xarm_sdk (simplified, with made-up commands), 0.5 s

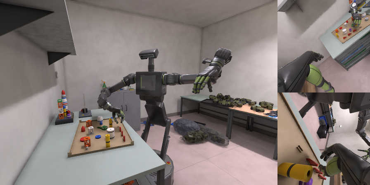R 456 -77 78, 35 51 -79, -77 63 7, 18, tips 15 30 124, 24 63 125, 6 64 125, -10 40 66, -21 39 60. L 442 501 364, 1 -1 -100, -76 65 -1, 96, tips 15 12 123, 21 -106 124, 4 -106 125, -13 -107 122, -28 -104 102. Base. Camera 1218 533 459, -86 -49 -15, -49 87 0
right.set_servo_cartesian([456.2, -77.4, 77.5, 175.0, 37.7, -132.5])
right.set_gripper_position(161)
right.move_thumb(14.6, 30.3, 124.3)
right.move_index(23.8, 63.4, 125.0)
right.move_middle(6.0, 63.7, 125.1)
right.move_ring(-9.9, 40.4, 65.9)
right.move_little(-21.1, 39.4, 59.7)
left.set_servo_cartesian([442.0, 500.9, 364.4, -179.3, -0.2, -130.3])
left.set_gripper_position(850)
left.move_thumb(15.1, 12.0, 123.1)
left.move_index(21.1, -105.7, 124.2)
left.move_middle(4.0, -106.2, 125.3)
left.move_ring(-12.5, -106.9, 121.5)
left.move_little(-28.1, -104.4, 102.2)
base.move(0.0, 0.0, 0.0)

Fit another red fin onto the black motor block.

right.set_servo_cartesian([456.4, -76.9, 70.2, 175.0, 37.8, -132.3])
right.move_thumb(14.8, 30.1, 124.1)
right.move_index(23.7, 63.5, 124.9)
right.move_ring(-9.9, 40.7, 65.8)
right.move_little(-20.8, 39.4, 59.8)
left.set_servo_cartesian([442.0, 500.7, 364.6, -179.3, -0.2, -130.4])
